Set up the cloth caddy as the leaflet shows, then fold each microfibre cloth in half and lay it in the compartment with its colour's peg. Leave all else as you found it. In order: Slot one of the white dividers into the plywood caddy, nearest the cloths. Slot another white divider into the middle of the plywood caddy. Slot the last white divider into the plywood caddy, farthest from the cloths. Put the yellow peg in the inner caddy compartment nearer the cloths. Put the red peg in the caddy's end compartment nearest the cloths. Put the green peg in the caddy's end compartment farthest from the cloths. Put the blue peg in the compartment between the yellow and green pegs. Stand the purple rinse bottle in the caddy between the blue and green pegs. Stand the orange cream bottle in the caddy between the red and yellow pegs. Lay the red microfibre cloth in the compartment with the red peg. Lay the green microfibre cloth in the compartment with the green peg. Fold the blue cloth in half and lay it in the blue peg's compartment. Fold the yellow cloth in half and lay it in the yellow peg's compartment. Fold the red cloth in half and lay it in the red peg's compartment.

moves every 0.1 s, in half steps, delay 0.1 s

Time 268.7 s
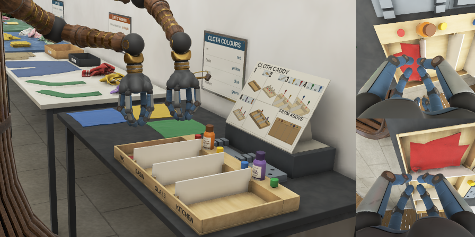C516 R468627676508599485591487462025t500473679i520500679m500517679r480499679e375554745 L511627700509598484591486462025t500517679i520500679m500473679r480500679e460519796

hold
Rt500490500i506500500m500506500r494501500
hold
Ri513500505r487500505
Ri513500505m500506500r487500505
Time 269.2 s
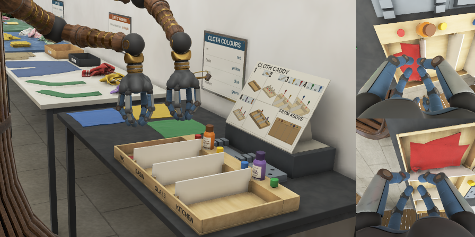C516 R468627675508599485591487462038t500464679i525500679m500522679r475500679e376554745 L511627699509598484591486462025t500517679i520500679m500473679r480500679e460519796

Ri513500504m500506500r487500504
Ri513500504m500506500r487500504
Ri514500503m500506500r486500503
Ri514500503m500506500r486500503
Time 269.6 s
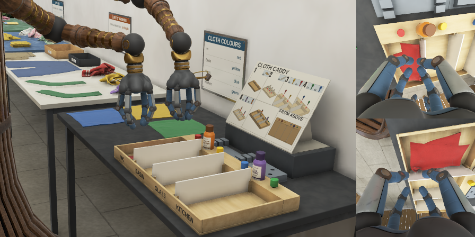C516 R468627675508598485591487462045t500463679i540500685m500528679r459500685e376554745 L511627699509598484591486462025t500517679i520500679m500473679r480500679e460519796

Ri514500502m500506500r486500502
Ri514500502m500507501r486500502
Ri514500501r486500501
Ri514500501r486500501
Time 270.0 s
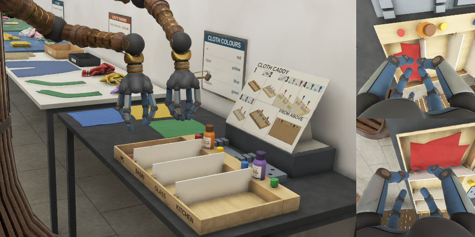C516 R468627675508598485591487462051t500463679i555500688m500534679r445500688e376554745 L511627699509598484591486462025t500517679i520500679m500473679r480500679e460519796

Ri514500500m500502500r486500500 Lt500510499i507500500m500493500r493500500
Ri514500500r486500500
Ri514500499r486500499 Lt500510498i514500504m500493499r487500504
Ri514500499r486500499 Lt500513501i517500506m500494500r483500506
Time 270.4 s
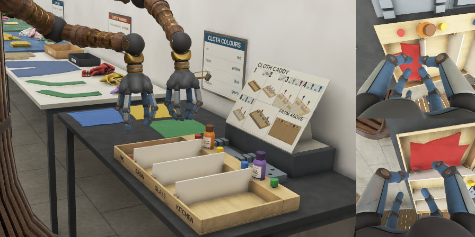C516 R468627675508598485591487462055t500463679i573500688m500537679r426500688e376554745 L511627699509598484591486462038t500526678i525500679m500468679r475500679e460519796

Ri514500498r486500498 Li517500505r483500505
Ri514500498r486500498 Li518500504r482500504
Ri513500497r486500497 Li518500503r482500503
Ri512500497r488500497 Li518500503r482500503
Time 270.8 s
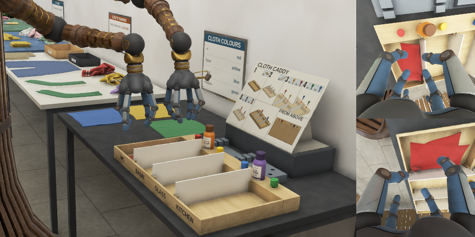C516 R468627675508598485591487462055t500463679i590500686m500537679r410500686e376554745 L511627699509598484591486462054t500537679i545500686m500463679r455500685e460519796

Ri510500497r490500497 Li518500502r482500502
Ri510500497r491500497 Li518500501r482500501
Ri509500496r491500496 Li519500500r481500500
Ri508500496r491500496 Li519500499r481500499
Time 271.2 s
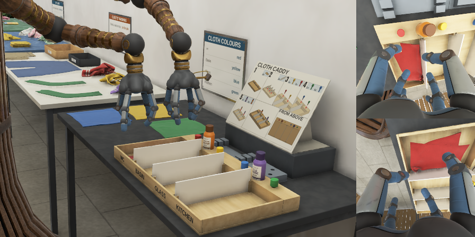C516 R468627675508598485591487462055t500463679i601500683m500537679r399500683e376554745 L511627699509598484591486462054t500537679i564500688m500463679r436500688e460519796

Ri508500496r491500496 Li519500498r481500498
Ri510500495r490500495 Li519500497r481500497
Ri511500495r490500495 Li518500496r482500496 B500500508
Ri511500495r490500495 Li517500496r482500496 B501499521
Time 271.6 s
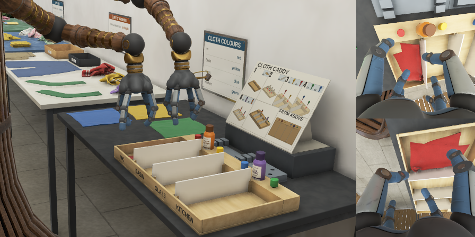C516 R468627675508598485591487462055t500462679i611500679m500537679r389500679e376554745 L511627699509598484591486462055t500537679i587500687m500463679r414500686e460519796

Ri511500494r490500495 Li515500495r482500495 B502499535
Ri509500495r490500494 L498498502i514500495r483500494 B503499548
Ri508500495r491500495 Li511500495r487500494 B503499558
Ri509500494r492500495 Li512500494r488500494 B503499565
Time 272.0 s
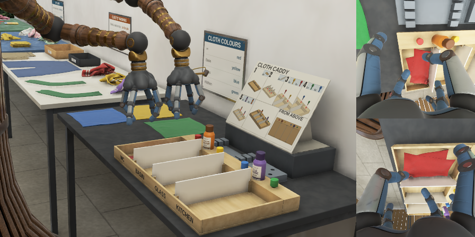C516 R471627689509599486595487471055t500463679i623500672m500537679r377500673e372553749 L512627717510598486595486471055t500537679i606500681m500463679r393500681e451519808

Ri508500494r492500494 Li511500494r488500494 B504499569
Ri508500494r493500495 Li512500494r487500493 B504498571
Ri508500494r493500495 Li512500493r488500493 B503498569
Ri508500494r492500494 Li512500493r490500493 B503499563
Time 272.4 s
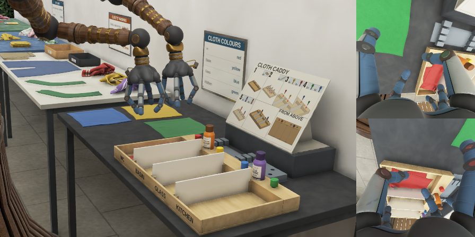C516 R473627723512598488599487495055t500463679i634500665m500537679r366500666e364553756 L506627760513598488599486494055t500537679i621500674m500463679r376500673e429519831

Li510500493r490500493 B503499554
Ri503500498 Li510500492r490500492 B502499544
Li510500492r491500493 B501499531
Li508500494 B501500516
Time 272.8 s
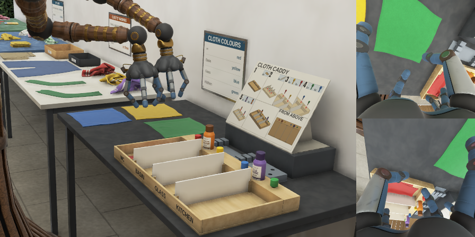C516 R470627744514598490599487510055t500463679i640500660m500537679r360500661e357554761 L497627786515598490598486510055t500537679i633500666m500463679r365500664e407519846

R499498494502500500500
hold
R500500498 Li501500499
hold
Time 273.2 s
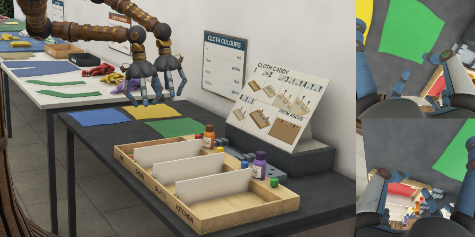C516 R470627746514599491598487512055t500463679i640500661m500537679r359500660e355554761 L496627789515598490598486512055t500537679i639500661m500463679r361500661e404519848

hold
R502500500500498500500 L498500502500498500500
R510504499502496500500 L499504506502496502500
R518510502504494502500 L499508514502492502500
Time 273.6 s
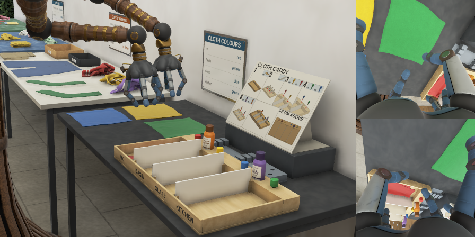C516 R470627746514599491598487512055t500463679i640500661m500537679r359500660e356554761 L496627789515598491598486512055t500537679i640500661m500463679r360500661e404519848

R527514505504490502500 L500512522504490502500
R535516509502488502500 L499518528504488504500
R539518512504486504500 L497520530504488504500
R540520514504486504500 L497518532504486504500
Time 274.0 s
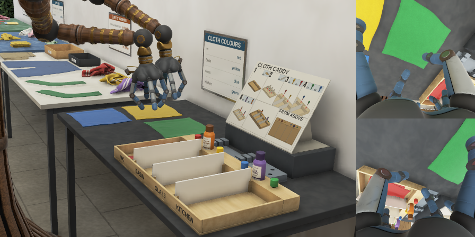C516 R477631749513599494597488520055t500463679i640500661m500537679r359500660e362556762 L496631795513599495597488520055t500537679i640500661m500463679r360500661e403520848

R540520514504486504500 L495518531502486504500e504510496
R540518516504486504500 L495518529502486504500
R542518516504486504500 L495518529502486504500
R542518518502486504500e559502502 L495520529503486506500
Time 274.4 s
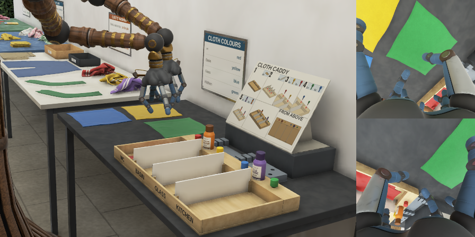C516 R487636753510599498595491531055t500463679i640500661m500537679r359500660e374558762 L495636803511599498595490530055t500537679i640500661m500463679r360500661e403522848

R544520520502486504500e560500500 L495518529503486506500
R544518522502486502500e560502496 L494518525502486504500
R542518522502488502500 L494518525502486504500
R542520522502488504500 L494520523502486504500
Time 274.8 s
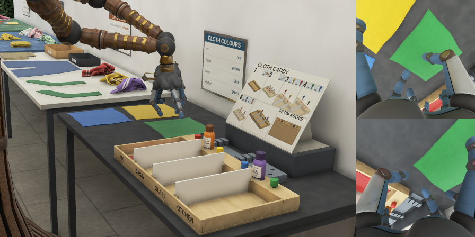C516 R497640758507600500591494541055t500463679i640500661m500537679r359500660e386558762 L494641810507600500591494541055t500537679i640500661m500463679r360500661e403524848

R543518524502486504500 L494518521500488504500
R543518526502486504500 L496518518500488504500
R543520528500486504500 L496518518500486504500
R543520530500486504500e567494487 L494520519501486506500
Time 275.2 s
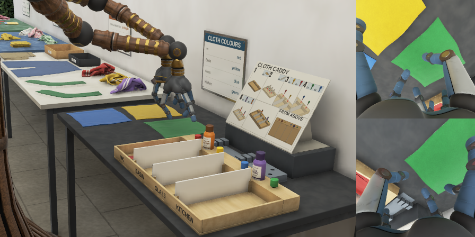C516 R506645765503600500587497550055t500463679i640500661m500537679r359500660e399559760 L493645815504600501587496550055t500537679i640500661m500463679r360500661e402528847

R541520530500488502500e567492487 L496520517498488504500
R535524531502490502500 L503524512500490502500e514520481
R529530527502492500500 L507530507500492502500
R520538522 L512538499500496500500
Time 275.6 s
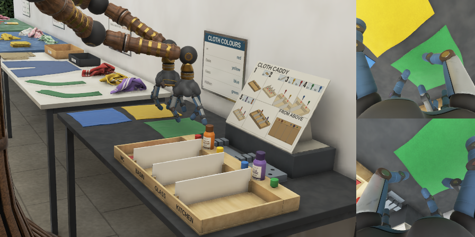C516 R514650771500600500582500557055t500463679i640500661m500537679r359500660e412558757 L493650819501600500582499557055t500537679i640500661m500463679r360500661e403532846

R512544515 L516544498502498498500
R505544508504500496500 L512544497
R500540504 L506540497502500498500
R498530498 L500528496
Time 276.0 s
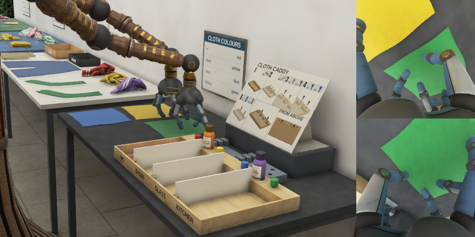C516 R518661775501600500581499559055t500463679i640500661m500538679r359500660e418561753 L496661819501600500581499559055t500537679i640500661m500463679r360500661e405539840

R500518498 L498516496e508512483
L498506498
hold
R498498496
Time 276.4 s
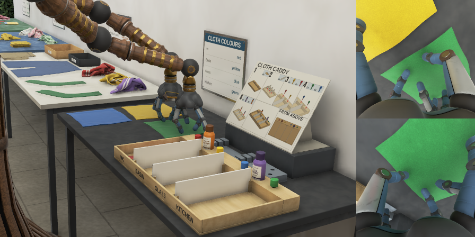C516 R518665776502600501581498558055t500463679i640500661m500538679r359500660e419563751 L496665819501600501581499559055t500537679i640500661m500463679r360500661e406542838

hold
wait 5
R498500498 L498498498
R498502498500500502500 L498500498
R500502496 L498502498
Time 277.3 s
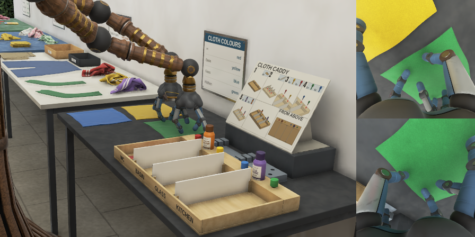C516 R518665776502600501581498558055t500463679i640500661m500538679r359500660e419563751 L496665819501600501581498559055t500537679i640500661m500463679r360500661e406542838

R500502498 L500502496
R498504498 L500502496
R498504496 L498502496
R500502496 L498502498
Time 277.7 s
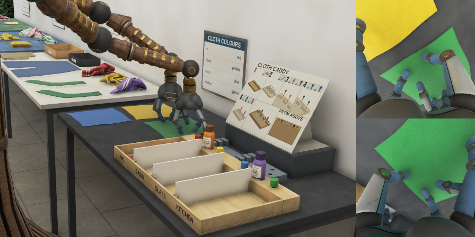C516 R518666776501600501581499559055t500463679i640500661m500538679r359500660e420563751 L496666819501600501581499559055t500537679i640500661m500463679r360500661e406542837

R500502498 L498502498
L500502496
R498502496
Lm500499500
